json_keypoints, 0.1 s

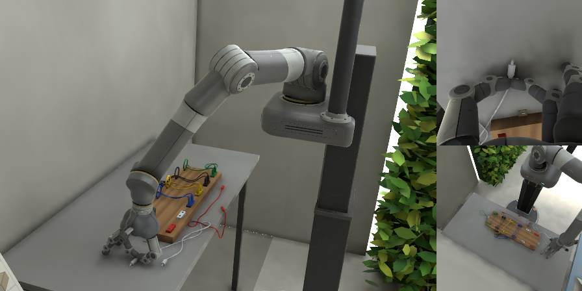R 445 428 7, 8 -2 -100, 98 -18 8, 0, tips 0 -10 158, 30 103 172, 0 10 160, -30 102 172. Base. Camera -93 1482 851, 26 -89 -37, -95 -30 6
{"arm": {"points": [436.0, 430.1, 127.1, 435.5, 429.9, 6.7, 455.2, 426.4, 8.3], "thumb": [0.0, -9.5, 157.9], "index": [30.3, 102.5, 172.2], "middle": [0.0, 10.2, 159.8], "ring": [-30.3, 102.4, 172.4]}, "base": [0.0, 0.0, 0.000]}

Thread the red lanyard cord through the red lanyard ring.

{"arm": {"points": [436.9, 429.2, 126.1, 427.0, 430.7, 5.1, 463.6, 424.2, 7.8], "thumb": [0.0, -22.5, 157.9], "index": [30.3, 121.7, 159.3], "middle": [0.0, 20.2, 159.8], "ring": [-30.3, 119.4, 161.4]}}
